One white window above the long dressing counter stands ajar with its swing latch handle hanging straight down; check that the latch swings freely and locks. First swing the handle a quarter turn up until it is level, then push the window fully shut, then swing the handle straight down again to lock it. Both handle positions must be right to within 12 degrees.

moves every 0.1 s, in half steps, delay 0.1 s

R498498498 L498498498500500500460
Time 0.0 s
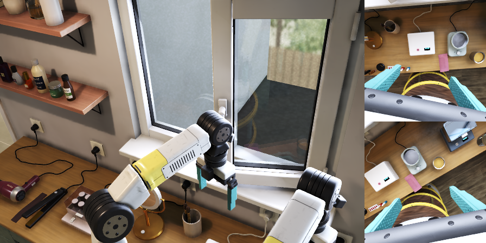C537 R564725392500600500567500426110e509684328 L512726450500600500567500426110e442684402

L499496506504498498460
L500492518509496495460
L499488530515494490500
L500484540520492486460
L501480546524490482465
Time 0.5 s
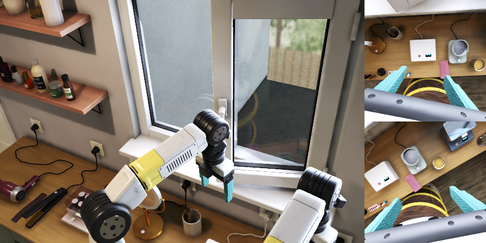C537 R564725392500600500567500426110e509684328 L512723456506599510570503429066e439683401

L503480551528490481500
L503478551530490481500
L505480549528488481500
L505480547528488481500
L503480547528488481500
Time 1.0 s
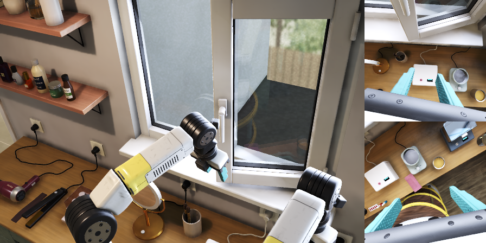C537 R564725392500600500567500426110e509684328 L514718471521590537578507438050e431682396

L501482544528490481500
L501482542530490481500
L504482539530488481500
R498500498 L504482537528488481500
L502484534528488481500
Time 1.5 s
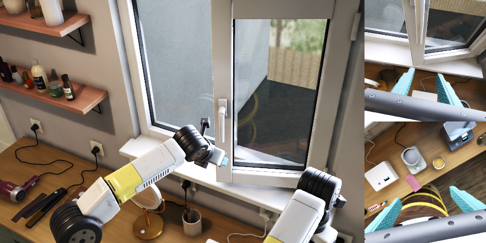C537 R564725392500600500567500426110e509684328 L515713483530572562586508450050e423682391

L503486532528488481500
L503484530528488481500
L503486528528488481500
L501488526530490481500
L502488522530490481500
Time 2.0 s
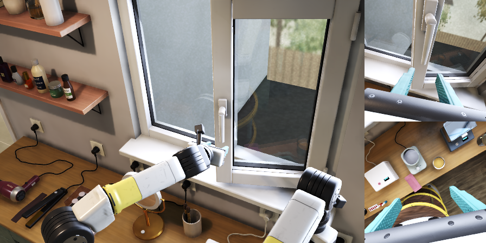C537 R564725392500600500567500426110e509684328 L516710492533547582592504461050e420682388

L502488518526490485500
L502490514520492486500
L501494508513494489500
hold
hold
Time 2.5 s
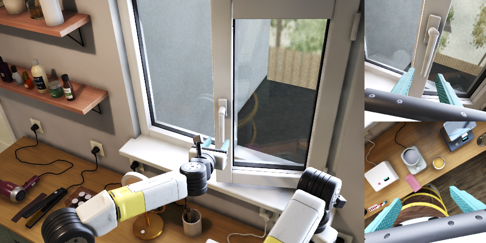C537 R564725392500600500567500426110e509684328 L517708495531530590595500467050e421682387

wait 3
L496496498
hold
hold
L498500500
L504504515
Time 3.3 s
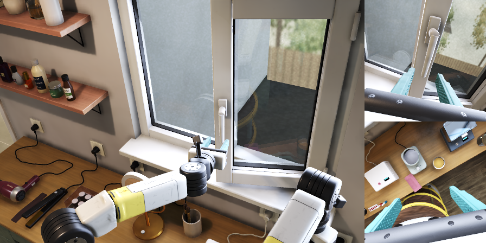C537 R564725392500600500567500426110e509684328 L517708496531530590595500467050e421682387

L510510533
L515514548
L516514552
L513514544
L509510529502500500478
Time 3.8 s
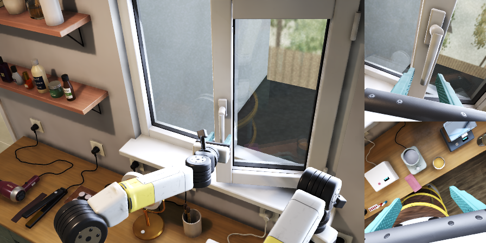C537 R564725392500600500567500426110e509684328 L521712508531530590595500468050e429682395

L504504517
L503500510
hold
hold
L498500498500500500473
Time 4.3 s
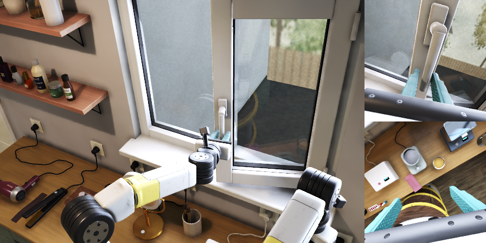C537 R564725392500600500567500426110e509684328 L522713511531529590595500468028e430682397

hold
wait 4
L504500496497500492500
L513498495496500481500
L525496493493502469500
L533494492492502461500
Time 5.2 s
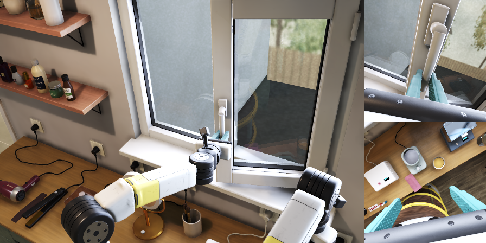C537 R564725392500600500567500426110e509684328 L523713510532528590595494468017e431682397

L535490490491502457500
L537488490491502455500
L535484490491502455500
L535482490491502457500
L533478492491502457500
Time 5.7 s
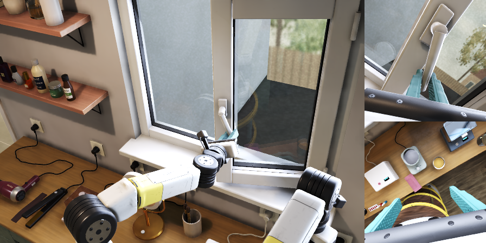C537 R564725392500600500567500426110e509684328 L532711509541521589586459469017e433683398

L531476491491502455500
L529472491493502455500
L527470491493502457500
L527468491493502455500
L525468493493502457500
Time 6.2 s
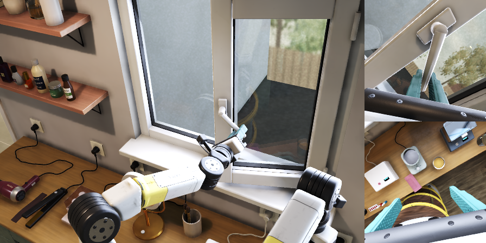C537 R564725392500600500567500426110e509684328 L539705508547511588566430473017e435683400

L517474494495502469500
L511482495496502479500e503502512
L507484495498502486500e498504516
L509488495497502488500e498504522
L513492495497502488500e497506528
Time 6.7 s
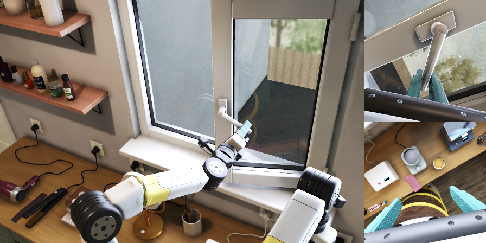C537 R564725392500600500567500426110e509684328 L542702507549505587553419476017e434683402

L511490495497502488500e492508533
L509486495498502486500e486510537
L509486495498502484500e486512539
L509488495498502486500e486512541
L507486495498502486500e485514543
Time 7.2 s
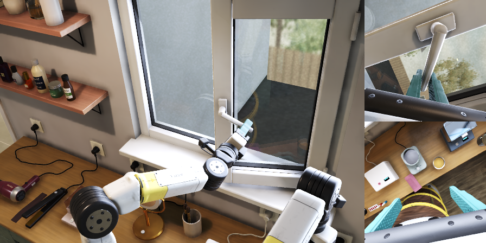C537 R564725392500600500567500426110e509684328 L543700507549503587547415477017e431685409

L511480495496502479500e479524566
L513470493496502467500e470544605
L515462494494502459500e471566636
L513456495493502455500e482582643
L511456495493504453500e499592635
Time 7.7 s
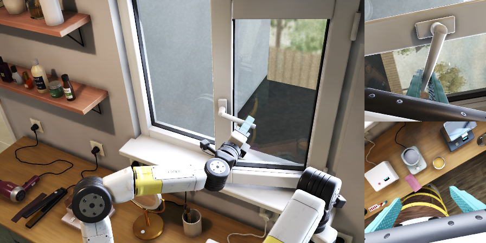C537 R564725392500600500567500426110e509684328 L544695506548496588527406481017e425697434

L506456497493504455500e517598623
L504460496494502459500e527590602
L502466498496502467500e530572572
L501474506496506477500e520562555
L504484523499512488500e505564551
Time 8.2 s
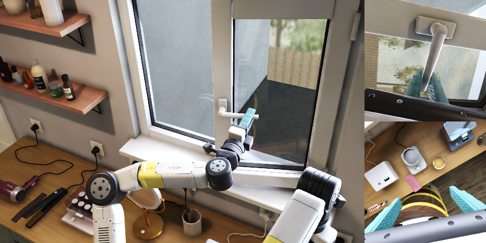C537 R564725392500600500567500426110e509684328 L545688506546486588498401486017e429717456

L508490539501520494500e496576554
L512490554501526494500e496584556
L516492558501528494500e493572544
L520492556500526496500
L519492548500522496500
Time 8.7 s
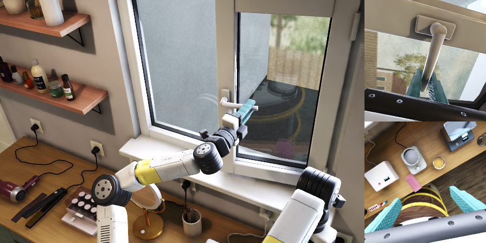C537 R563725393500600500567500426110e509684328 L548687520564487576494401487017e425734467

L518492536500518496500
L515492526500514496500
L512492515500510496500
L507492507
hold
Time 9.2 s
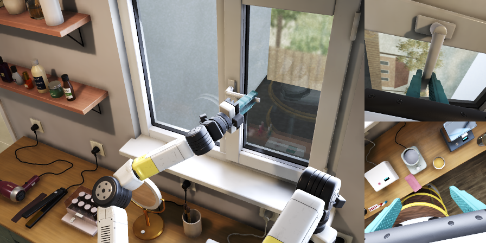C537 R563725392500600500567500426110e509684328 L552687529574486566492401488017e425737469

hold
hold
hold
L505502507506502505500
L505512507510502515500
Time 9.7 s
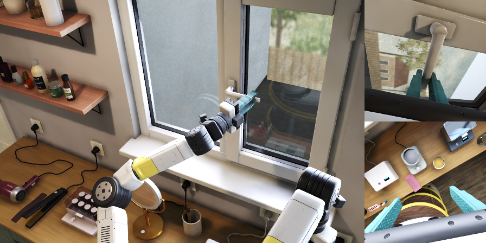C537 R564725392500600500567500426110e509684328 L552687529575486565493401487017e425737469

L503526506517500528500
L501536506522500537500
L499540508524498539500
L495540510524498541500
L493540511524498541500
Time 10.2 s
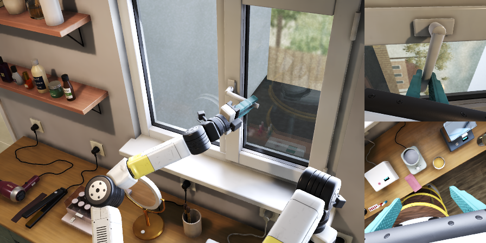C537 R564725392500600500567500426110e509684328 L551694529578495563518406471017e420729463

L491538513524498541500
L487538513524498541500
L484536514524496539500
L482534516524496539500
L480534516524496541500
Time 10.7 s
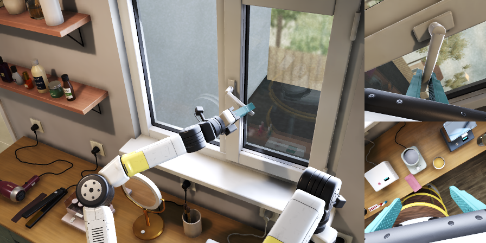C537 R564725392500600500567500426110e509684328 L548703531578507563545424453017e416719456

L476532518524496541500
L474530519524494539500
L472526519524494539500
L470524521524494539500
L468522521524494539500
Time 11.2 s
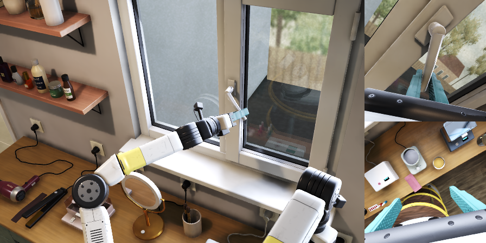C537 R564725392500600500567500426110e509684328 L542709535574519565564451441017e415713450

L467520523524494539500
L465516522526494539500
L463514522526494539500e507488491
L461510522526492539500e507488491
L461506522526492537500e509486487
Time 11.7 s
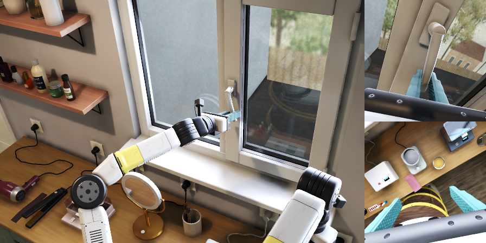C537 R564725392500600500567500426110e509684328 L534712539565529570575489435017e415711448

L466504518523494533500e509486487
L472502515518496524500
L481500510512496515500
hold
L487500507
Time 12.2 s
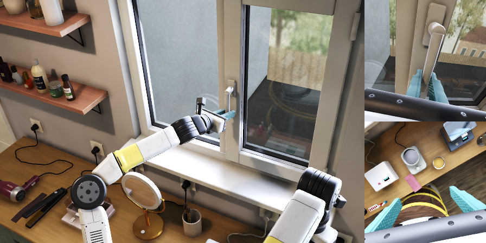C537 R564725392500600500567500426110e509684328 L532713541561531573576502435017e416709447

hold
L489502507507496507516
L494502503504496500500
L498502500498496496522
L498502500498496496500
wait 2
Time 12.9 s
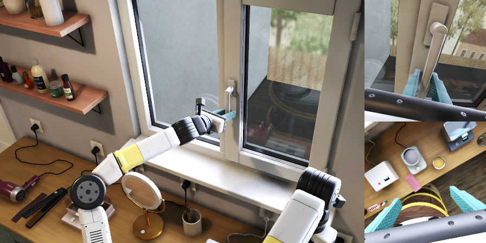C537 R564725392500600500567500426110e509684328 L531713541561530573577499436039e416709446

L497498494502500500540
L486498482502500500540
L473496467500500500540
L456496445500500500531e457474453
L443498429e444470438
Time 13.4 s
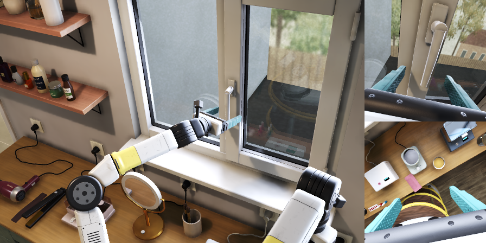C537 R564725392500600500567500426110e509684328 L526713535561529574577500436110e409705439

L440498423e441474433
L442500425e442486439
L452500438e450496456
L465498454
L481498474
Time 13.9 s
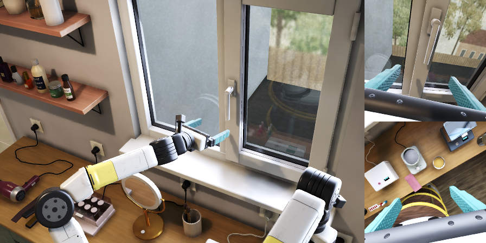C537 R564725392500600500567500426110e509684328 L513713519561529574577500437110e394701424

hold
hold
hold
hold
hold
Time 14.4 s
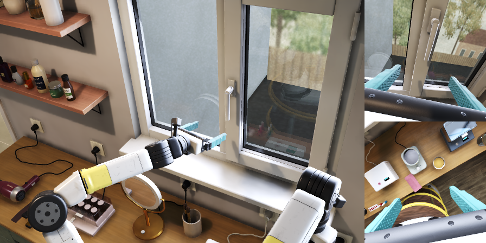C537 R564725392500600500567500426110e509684328 L511713517561529574577500436110e393701424

hold
hold
hold
hold
hold
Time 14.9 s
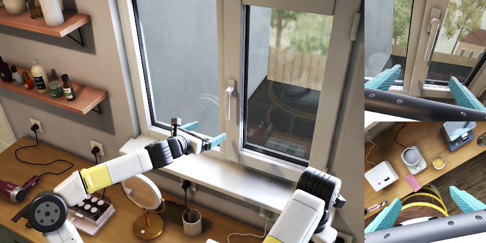C537 R564725392500600500567500426110e509684328 L511713517561529574577500436110e393701424

done
